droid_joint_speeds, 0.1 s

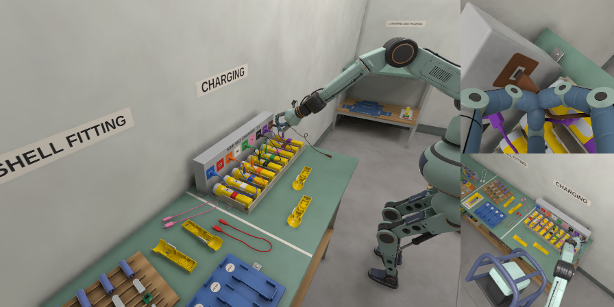R joints -22 48 78 -86 23 -89, 714 211 105, 73 -8 -68, -68 -15 -71, 0, tips 0 -6 132, 8 3 133, -8 3 133. Torso joints 268. Base. Camera 207 1292 679, 52 -67 -53, -80 -59 -4

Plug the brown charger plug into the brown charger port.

[0.01, 0.07, -0.10, 0.06, -0.01, -0.07, 1.00, 0.000, 0.000, 0.000, 0.000, 0.000, 0.000, 0.000, 0.000, 0.000, 0.000, 0.000, 0.000, 0.00]
